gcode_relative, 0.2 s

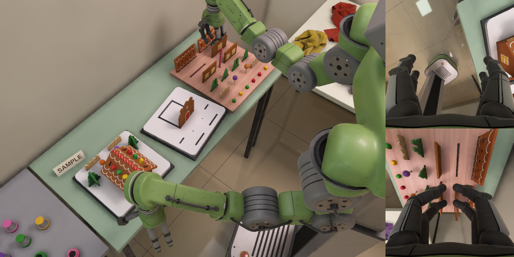R 579 -468 158, -1 1 -100, 97 -26 -1, 11, tips 18 -13 146, 18 14 146, -18 14 146, -18 -14 146. L 460 336 136, 0 0 -100, 74 -67 0, 126, tips 18 74 147, 18 -74 147, -18 -74 147, -18 74 147. Base. Camera 236 586 1100, 21 -52 -83, -92 -38 0

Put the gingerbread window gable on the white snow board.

T1 G91 G1 X-1.2 Y-48.5 Z-8.2 A-0.2 B0.1 C-0.9 S11.3
T2 G91 G1 X0.1 Y-0.5 Z0.1
